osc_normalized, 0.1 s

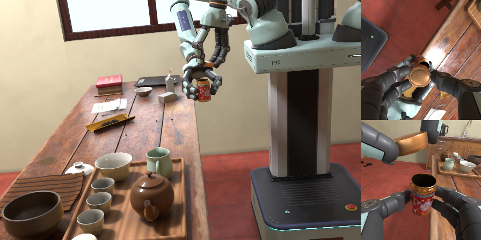R 304 -454 119, 92 12 -38, 13 -99 0, 38, tips 0 -29 176, 15 31 178, -15 32 178. L 300 -433 227, 7 -25 -96, 64 -73 24, 36, tips 0 29 176, 15 -29 178, -15 -29 178. Camera 1663 -469 507, -94 -5 -34, -2 100 -9

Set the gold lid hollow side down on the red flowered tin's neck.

[-0.003, 0.002, 0.004, -0.006, 0.000, 0.015, 0.70, 0.000, 0.000, 0.000, 0.000, 0.000, 0.000, 0.000, 0.000, 0.000, 0.002, -0.024, -0.006, 0.014, 0.003, -0.010, 0.73, 0.000, 0.000, 0.000, 0.000, 0.000, 0.000, 0.000, 0.000, 0.000]
